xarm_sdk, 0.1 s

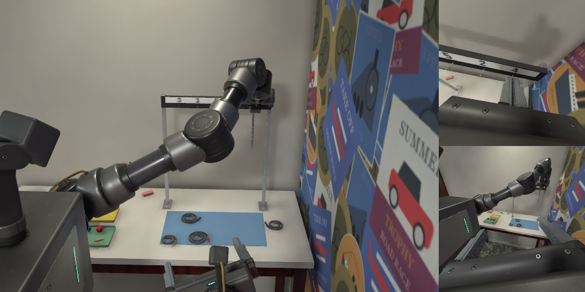R 412 -69 407, -23 97 -11, 93 25 26, 110. L 538 714 407, 0 79 -61, 100 0 0, 3. Camera 442 -674 882, -1 91 -41, 100 2 1
right.set_servo_cartesian([412.1, -69.5, 406.9, 113.9, -73.7, 170.4])
right.set_gripper_position(850)
left.set_servo_cartesian([538.2, 713.5, 406.6, -179.7, -52.2, 89.6])
left.set_gripper_position(27)

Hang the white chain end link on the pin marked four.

right.set_servo_cartesian([412.1, -69.4, 406.9, 113.8, -73.7, 170.5])
left.set_servo_cartesian([538.5, 716.4, 405.1, -179.9, -56.3, 89.6])
left.set_gripper_position(0)
